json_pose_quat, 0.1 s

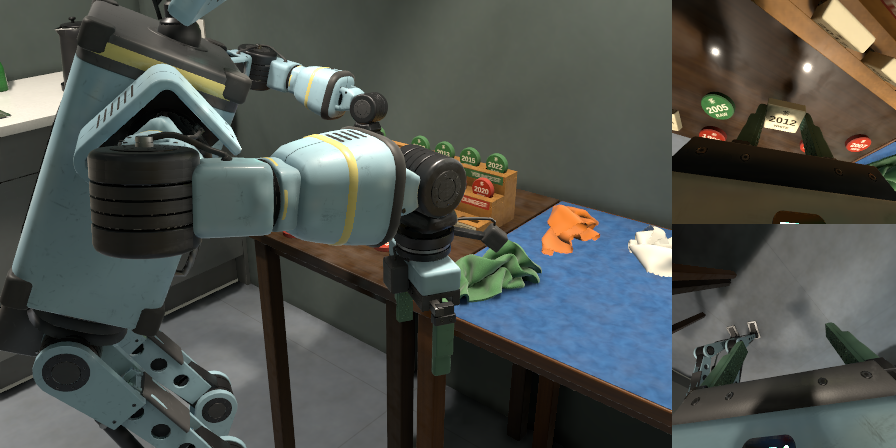R 336 -507 956, 0 0 -100, 0 -100 0, 110. L 508 258 823, -8 -15 -99, 74 -67 4, 47. Base. Camera 63 -1168 1442, 22 88 -42, 96 -26 -4
{"right": {"position": [0.336, -0.507, 0.956], "rotation": [0.000, -1.000, 0.000, 0.000], "gripper": 0.110}, "left": {"position": [0.508, 0.258, 0.823], "rotation": [0.052, 0.912, 0.402, -0.069], "gripper": 0.047}, "base": [0.000, 0.000, 0.000]}

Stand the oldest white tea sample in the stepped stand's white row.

{"right": {"position": [0.336, -0.507, 0.957]}, "left": {"position": [0.502, 0.296, 0.838], "rotation": [0.025, 0.924, 0.379, 0.050], "gripper": 0.036}}
